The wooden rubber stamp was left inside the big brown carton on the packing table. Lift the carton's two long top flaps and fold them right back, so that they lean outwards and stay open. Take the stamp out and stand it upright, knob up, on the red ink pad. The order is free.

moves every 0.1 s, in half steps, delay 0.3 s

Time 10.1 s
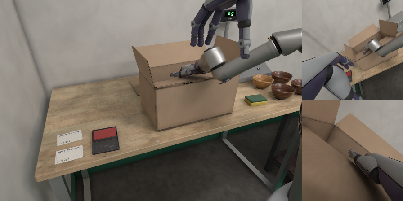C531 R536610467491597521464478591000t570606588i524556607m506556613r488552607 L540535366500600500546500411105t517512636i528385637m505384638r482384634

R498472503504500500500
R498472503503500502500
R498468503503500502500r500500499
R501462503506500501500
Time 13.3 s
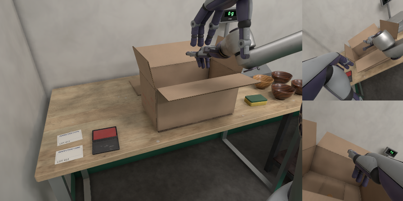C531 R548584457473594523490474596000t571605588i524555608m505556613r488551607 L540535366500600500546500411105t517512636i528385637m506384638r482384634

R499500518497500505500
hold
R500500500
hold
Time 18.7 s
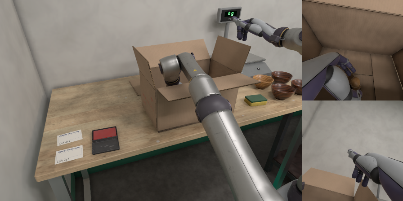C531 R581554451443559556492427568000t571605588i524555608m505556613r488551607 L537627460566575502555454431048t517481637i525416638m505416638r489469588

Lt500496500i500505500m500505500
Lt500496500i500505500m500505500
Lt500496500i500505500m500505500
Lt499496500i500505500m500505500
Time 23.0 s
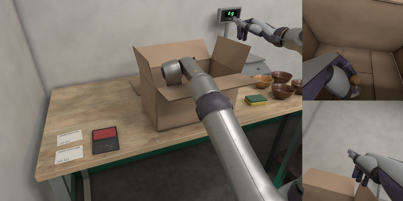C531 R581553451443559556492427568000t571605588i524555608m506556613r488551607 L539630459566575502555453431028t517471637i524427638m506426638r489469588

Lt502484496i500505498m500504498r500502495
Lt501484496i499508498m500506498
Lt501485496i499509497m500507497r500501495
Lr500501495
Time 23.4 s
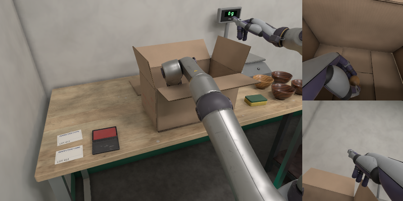C531 R581553451443559556492427568000t571605588i524555608m505556613r488551607 L539630459566575502555453431025t517470637i524429638m506428638r489470586

Lr500501495
Lm500506498r500501495
Lr500501495
Lr500501495
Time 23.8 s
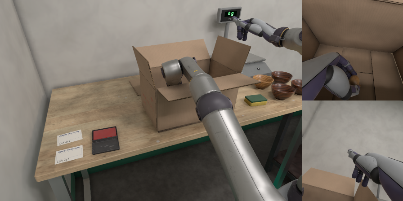C531 R581553451443559556492427568000t571605588i524555608m505556613r488551607 L539630459566575502555453431024t517470637i524429638m505429637r489472580

Lr500500495
hold
L502492501
L500472500
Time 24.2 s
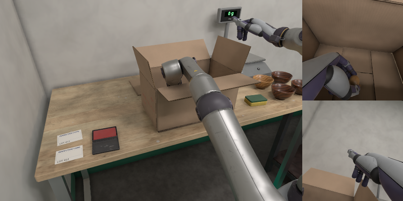C531 R581553451443559556492427568000t571605588i524555608m505556613r488551607 L539630459566575502555453431024t517470637i524429638m505428637r489473574

L499452497500498500500
L497440494500496500500
L493424489502490501500
L484408484502478501500
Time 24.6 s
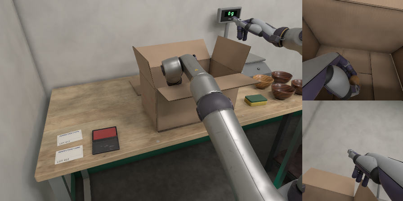C531 R581553451443559556492427568000t571605588i524555608m506556613r488551607 L539626459566575502555453431024t517469637i524429638m505428637r489472571

L476396477502468501500
L470390471501460498500
L470386464501458498500
L471388455502460501500
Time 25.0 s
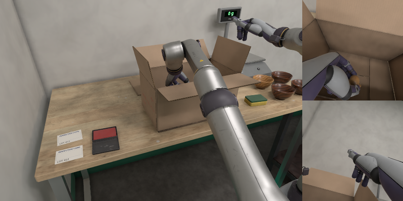C531 R581554451443559556492427568000t571605588i524555608m505556613r488551607 L535605456565575514566454440024t517469637i524429638m506428637r489472571

L471392446502462501500
L474396437503466499500
L474406425500472500500
L474420409496478500500
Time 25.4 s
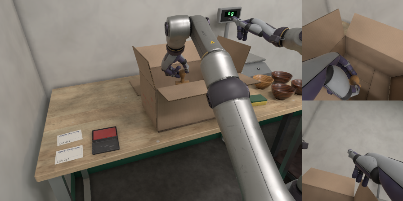C531 R581553451443559556492427568000t571605588i524555608m505556613r488551607 L528580448558574534581454463024t517469637i524429638m506428637r489472571

L470438401494484499500
L456452396496488500500
L439474402497490501500
L422498415497494501500
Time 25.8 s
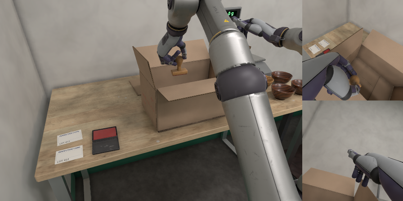C531 R581553451443559556492427568000t571605588i524555608m506556613r488551607 L523564432552574542586454477024t517469637i524429638m505428637r489472571

L407520437498496499500
L399540462
L395556481
L399568499
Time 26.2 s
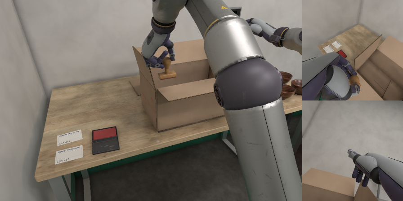C531 R581553451442559556492427568000t571605588i524555608m505556613r488551607 L508560412549575545587453484024t517469637i524429638m506428637r489472571

L403572511
L406578519
L411582522500496500500
L412586523
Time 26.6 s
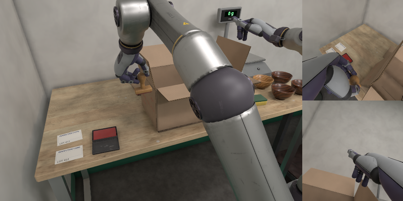C531 R581553451443559556492427568000t571605588i524555608m506556613r488551607 L485573409549575545587452484024t517469636i524429638m505428637r489472571

L417586523
L419592524501496503500
L425590521
L431586520502496501500
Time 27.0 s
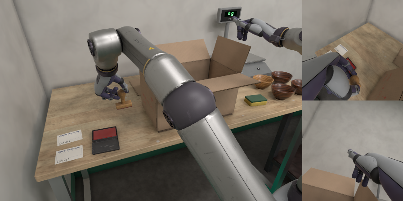C531 R581553451443559556492427568000t571605588i524555608m505556613r488551607 L465591414549575545587452485024t517469636i524429638m506428637r489472571

L442578517500496500500
L455568513500496500500
L466560510
L473548507
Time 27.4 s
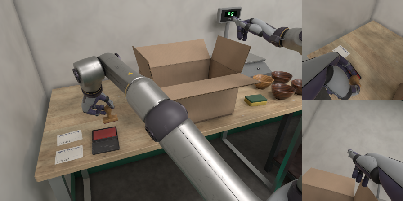C531 R581553451443559556492427568000t571605588i524555608m505556613r488551607 L449611419547575547587453487024t517469636i524429638m506428637r489472571

L483534506
L494516503
hold
L500500500
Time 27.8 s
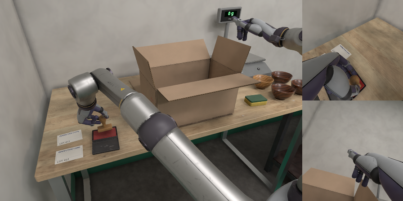C531 R581554451443559556492427568000t571605588i524555608m505556613r488551607 L442624421547575547587453488024t517469636i524429638m505428637r489472571

hold
L500502500
L499506502
L498508503
L498510503
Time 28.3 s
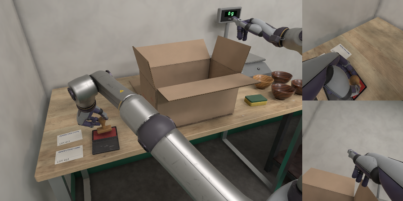C531 R581553451443559556492427568000t571605588i524555608m506556613r488551607 L442624421547575547587453488024t517469636i524429638m505428637r489472571

L501510503
L500510500
L500508500
L500510500
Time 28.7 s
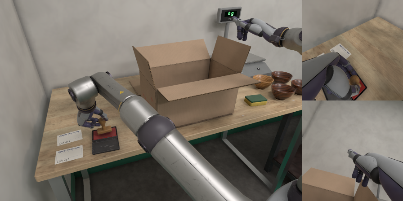C531 R581553451443559556492427568000t571605588i524555608m506556613r488551607 L442626422547575547587453488024t517469636i524429638m506428637r489472571

L500510500
L500500500
hold
hold
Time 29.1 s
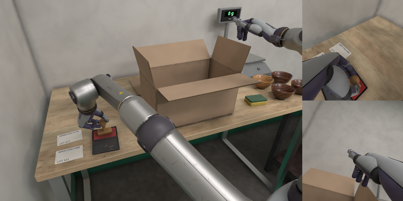C531 R581553451443559556492427568000t571605588i524555608m506556613r488551607 L442628422547575547587453488024t517470637i524429638m506429637r489472571

L500500500
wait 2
Lt501487497i499507498m500505498r500500499
Lt500495499i500503499m500502499
Lt500501500i500499500m500499500r500500501
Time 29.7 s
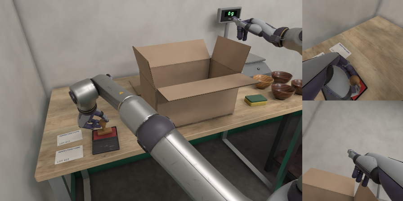C531 R581553451443559556492427568000t571605588i524555608m505556613r488551607 L442628422547575547587453488026t517471637i524428638m506428637r489472571

Lt500501500i500499500m500499500r500500501
Lt500502500i500498500m500498500
Lt500502500i500498500m500498500
Lt500504500i500495500m500495500r500500501
Lt500509500i501490500m500490500r500499508
Lt500514500i501485500m500485500r500499510
Lt500510500r500498510
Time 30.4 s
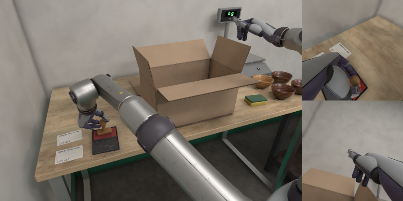C531 R581553451443559556492427568000t571605588i524555608m505556613r488551607 L442628422547575547587453488032t517474637i525425638m506425637r489472572

Lt500506500r500498509
hold
Lr500499504
hold
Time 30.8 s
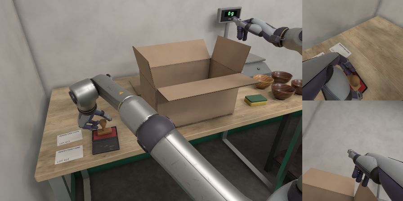C531 R581553451443559556492427568000t571605588i524555608m505556613r488551607 L442628422547575547587453488058t517486637i526411638m505411638r489471582

hold
hold
L498498499
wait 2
L499494497
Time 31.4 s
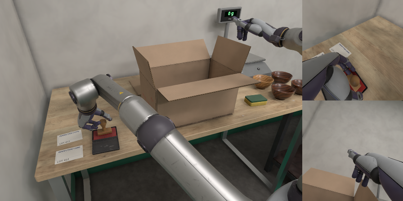C531 R581553451443559556492427568000t571605588i524555608m505556613r488551607 L442627422547575547587453488060t517487637i526411638m505410637r489470588

L496486495
L493476492502498501500
L493472489
L489460482502498504500
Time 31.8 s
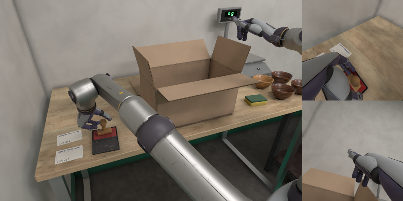C531 R581553451443559556492427568000t571605588i524555608m505556613r488551607 L441626421547575547587453488060t517487637i526411638m505410637r489470588

L488454481504498505500
L486438473506498506500
L484434472506496506500
L485440475506496506500
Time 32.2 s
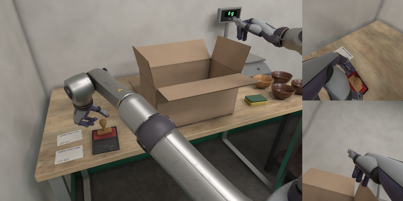C531 R581553451443559556492427568000t571605588i524555608m506556613r488551607 L439619419545575549588455489060t517487637i526411638m505410637r489470588

L489454480504498505500
L495476488502498504500
L498492496
hold
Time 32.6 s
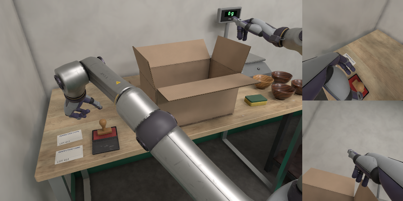C531 R581553451443559556492427568000t571605588i524555608m505556613r488551607 L436606413540574554591459489060t517487637i526411638m505410637r489470588

hold
hold
L500500500
hold
